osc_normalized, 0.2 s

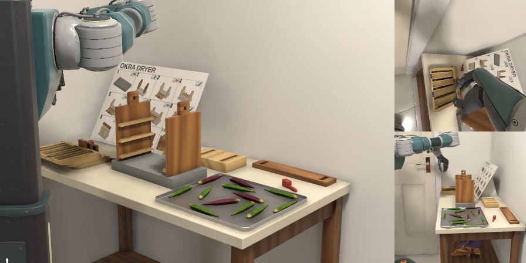R 552 41 983, -18 -19 -97, 98 -5 -18, 22, tips 15 29 124, 24 65 126, 6 65 125, -10 40 66, -21 39 60. Base. Camera -1221 -309 1342, 97 -5 -25, -5 -100 0

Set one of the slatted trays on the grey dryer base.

[0.186, -0.176, -0.157, 0.110, -0.007, -0.430, 0.55, 0.000, 0.000, 0.000, 0.000, 0.000, 0.000, 0.000, 0.000, 0.000, 0.000, 0.000, 0.000, 0.000, 0.000, 0.000, 0.000, 0.000, 0.000]
